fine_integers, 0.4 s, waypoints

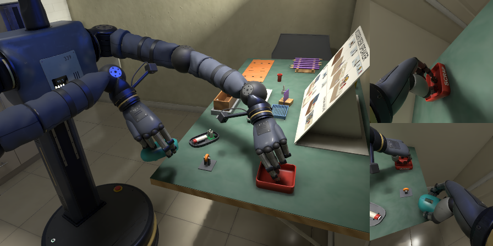R 532 -8 90, 13 29 -95, 91 -41 0, 49, tips 15 15 124, 24 78 125, 7 79 125, -10 43 56, -22 42 51. L 796 103 24, 47 -6 -88, -34 91 -24, 15, tips 15 -26 124, 15 -67 125, 7 -44 65, -10 -41 58, -22 -41 53. Camera 965 -441 491, -56 68 -49, 80 59 -9
53212,-786,8997,-24716,-15978,-3974,4865,1544,1476,12445,2352,7754,12545,670,7928,12546,-1033,4280,5616,-2220,4175,5067,79572,10299,2435,-5532,26119,-2204,1508,1461,-2552,12415,1529,-6727,12532,653,-4392,6543,-992,-4132,5808,-2226,-4093,5264

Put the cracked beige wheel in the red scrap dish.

53209,-780,9003,-24732,-16032,-3945,3357,1771,5162,11439,2189,5743,12140,654,6041,12044,-971,4150,5677,-2188,4174,5057,78663,10170,5533,-5623,26070,-2299,1626,1478,-2500,12423,1529,-6827,12532,653,-4492,6943,-992,-4132,6009,-2126,-4093,5464
